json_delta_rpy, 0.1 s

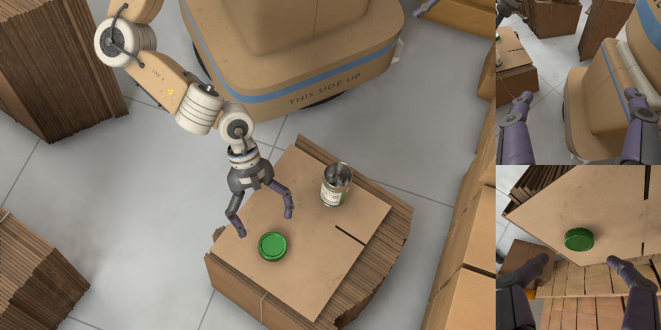R 607 -334 326, 60 -1 -80, 1 100 0, 83, tips 0 -50 146, 0 49 147. L 318 112 530, -27 -79 -55, -94 9 32, 126, tips 0 75 146, 0 -74 147. Camera 1026 -521 1619, -39 15 -91, 40 92 -2

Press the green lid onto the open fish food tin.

{"right": {"position": {"x": 4.6, "y": 0.1, "z": -7.9}}}
